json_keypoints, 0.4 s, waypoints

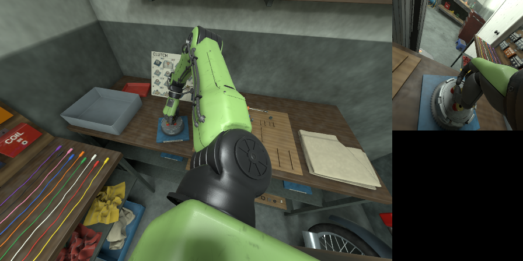R 390 -469 95, 0 0 -100, 4 100 0, 0, tips 17 35 107, 20 55 109, 7 44 69, -10 41 62. Base. Head -66 52. Camera 78 -68 646, 25 -56 -79, -91 -41 0
{"arm": {"points": [390.9, -469.2, 215.0, 390.0, -479.1, 95.0, 390.7, -459.0, 95.0], "thumb": [17.3, 34.7, 106.7], "index": [20.1, 55.2, 108.5], "middle": [6.5, 44.4, 69.4], "ring": [-9.8, 41.5, 62.0]}, "base": [0.0, 0.0, 0.000], "head": [-1.153, 0.909]}

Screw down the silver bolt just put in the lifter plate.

{"arm": {"points": [393.7, -469.7, 214.5, 392.7, -481.4, 94.5, 393.6, -458.1, 94.5], "thumb": [18.9, 32.7, 105.6], "index": [17.7, 60.2, 108.4], "middle": [6.5, 44.4, 68.7], "ring": [-9.8, 41.5, 62.1]}, "base": [0.2, 0.0, 0.001]}
